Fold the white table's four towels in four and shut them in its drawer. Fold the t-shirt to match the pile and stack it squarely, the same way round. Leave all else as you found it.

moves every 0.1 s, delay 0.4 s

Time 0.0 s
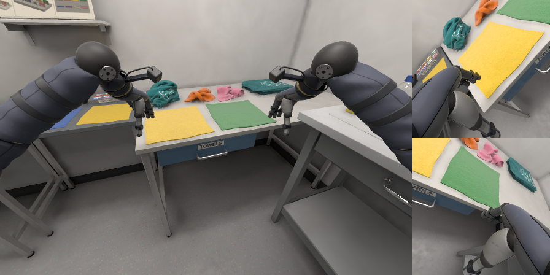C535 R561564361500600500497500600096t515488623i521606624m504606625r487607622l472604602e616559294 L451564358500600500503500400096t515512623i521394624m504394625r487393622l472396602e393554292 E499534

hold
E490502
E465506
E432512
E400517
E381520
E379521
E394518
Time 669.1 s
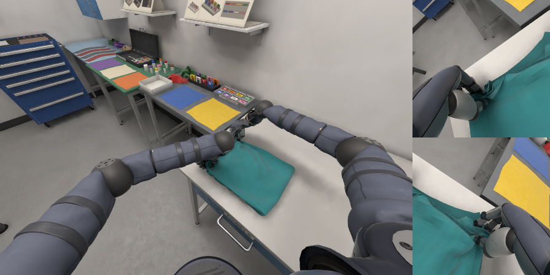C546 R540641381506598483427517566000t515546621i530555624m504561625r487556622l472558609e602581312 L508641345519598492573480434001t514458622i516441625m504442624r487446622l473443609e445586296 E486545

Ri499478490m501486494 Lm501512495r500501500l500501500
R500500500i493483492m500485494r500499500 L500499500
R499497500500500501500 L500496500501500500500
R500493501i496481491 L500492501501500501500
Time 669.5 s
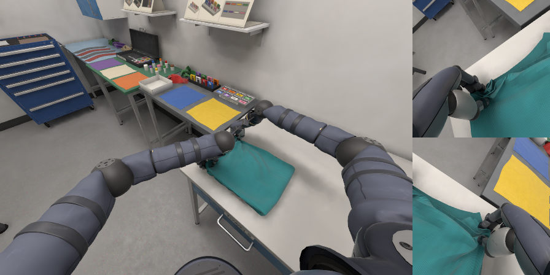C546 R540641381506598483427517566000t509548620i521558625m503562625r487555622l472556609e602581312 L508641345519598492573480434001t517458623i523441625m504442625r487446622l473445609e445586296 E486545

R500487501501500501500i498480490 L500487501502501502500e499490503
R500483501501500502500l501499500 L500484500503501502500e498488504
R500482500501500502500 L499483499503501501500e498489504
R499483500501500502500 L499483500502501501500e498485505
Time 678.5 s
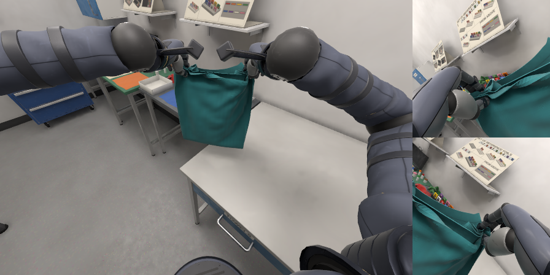C546 R531551361497586551512449585000t507551619i522554624m502564627r487554622l473555609e606555314 L483551368516586549491551414000t519457622i521441626m504443625r487448621l473446609e404523280 E486545

L499499501501501500500
L501499500
hold
hold
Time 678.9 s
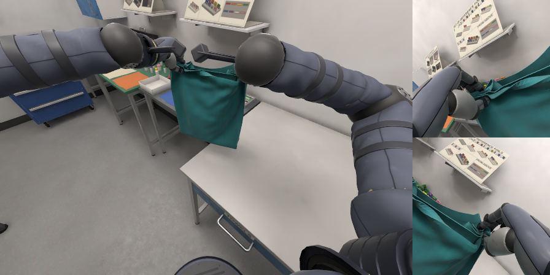C546 R526551360504584554522447582000t507551619i522554624m502564627r487554622l473555609e595550320 L479551374520585549484553417000t519457622i521441626m504443625r487448621l473446609e401527280 E486545

hold
B500500499
B500500495
B500500488
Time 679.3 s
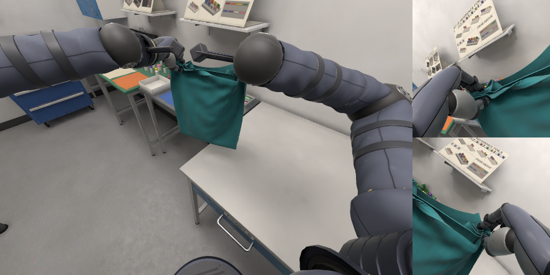C546 R526550360504584554522447582000t507551619i522554624m502564627r487554622l473555609e594549320 L479550374520584550484553417000t519457622i521441626m504443625r487448621l473446609e401527280 E486545

B500500480
B500500472
B500500464
R502499499 L502499499 B500500458
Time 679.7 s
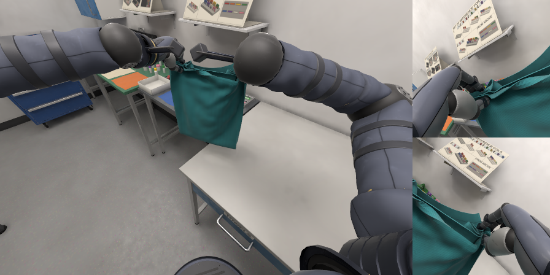C546 R526550360504584554522447582000t507551619i522554624m502564627r487554622l473555609e594549321 L479550374521584550484553417000t519457622i521441626m504443625r487448621l473446609e401527279 E486545

R502499499500501500500 B500500452
L501499500 B500500446
B500500440
B500500435
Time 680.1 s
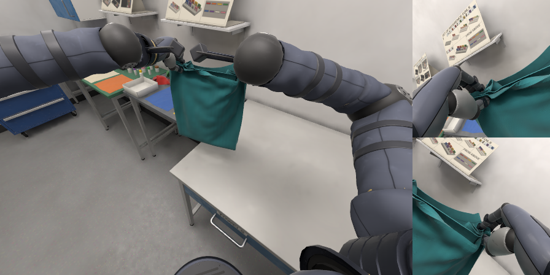C546 R526550360504584554522447582000t506551619i522554624m502564627r487554622l473555609e593549322 L479550374521584550484553417000t519457622i521441626m504443625r487448621l473446609e400527278 E486545

R501500499 L501500499 B500500430
B500500426
L501499499 B500500423
B500500421
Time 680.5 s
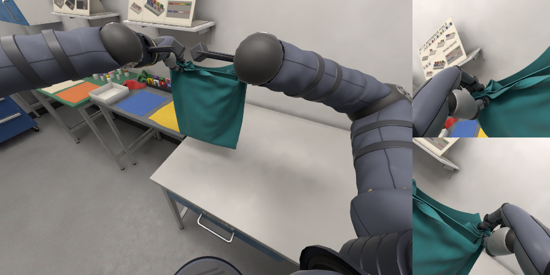C546 R526550360504584553522447582000t506551619i522553624m502564627r487554622l473555609e592549322 L479550374521584550484553417000t519457622i521441626m504443625r487448621l473446609e400527277 E486545

B500500419
Lr500501500 B500500418
Lt502464478 B500500417
B500500417
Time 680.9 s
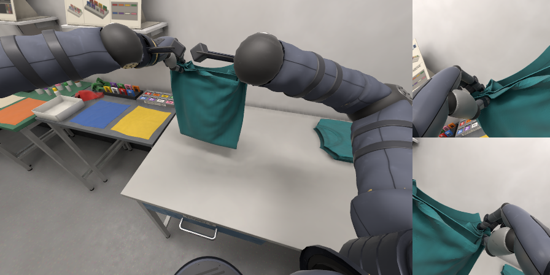C546 R526551360504584553522447582000t506551619i522553624m502564627r487554622l473555609e591549323 L479550374520584550484553417000t519456622i521440626m504443625r487448621l473446609e399527277 E486545

Rt514528483 B500500418
B500500420
R500499499 B500500423
B500500426
